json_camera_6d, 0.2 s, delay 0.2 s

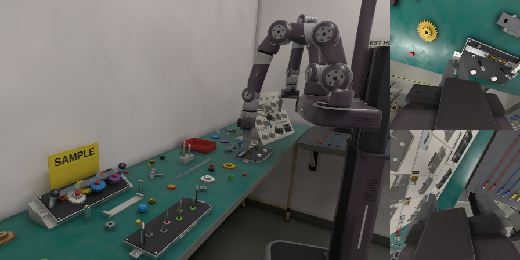R 563 -121 1697, -3 97 24, 100 3 2, 94. L 231 64 1273, -5 97 23, 37 -19 91, 13. Base. Camera 450, 4 -97 -24
{"right": {"position": [0.563, -0.121, 1.697], "rotation": [-0.014, -0.238, 0.971, 0.999, 0.028, 0.021], "gripper": 0.094}, "left": {"position": [0.231, 0.064, 1.273], "rotation": [-0.927, -0.130, 0.353, 0.373, -0.194, 0.907], "gripper": 0.013}, "base": [0.000, 0.000, 0.000]}

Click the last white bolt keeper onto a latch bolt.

{"right": {"position": [0.563, -0.121, 1.697], "rotation": [-0.014, -0.238, 0.971, 0.999, 0.029, 0.022], "gripper": 0.094}, "left": {"position": [0.228, 0.070, 1.340], "rotation": [-0.853, -0.164, 0.495, 0.520, -0.185, 0.834], "gripper": 0.009}, "base": [0.000, 0.000, 0.000]}
